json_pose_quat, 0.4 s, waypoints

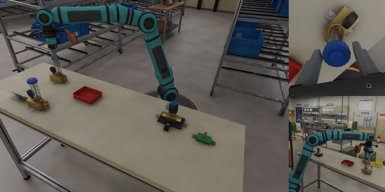R 401 -687 164, 0 0 -100, -80 -60 0, 52. Base. Camera 1328 -41 620, -82 -10 -57, -15 99 5
{"arm": {"position": [0.401, -0.687, 0.164], "rotation": [0.001, 0.893, -0.449, -0.001], "gripper": 0.052}, "base": [0.000, 0.000, 0.000]}

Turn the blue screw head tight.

{"arm": {"position": [0.401, -0.688, 0.165], "rotation": [0.000, 0.982, -0.187, -0.002]}}
